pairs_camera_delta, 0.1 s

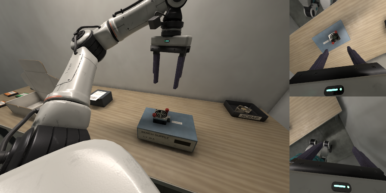R 448 160 -88, 0 86 50, 58 41 -70, 128. L 86 -58 404, 0 86 51, -79 -31 52, 80. Base. Head 54 30. Camera 400, 0 -86 -50

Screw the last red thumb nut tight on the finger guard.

done
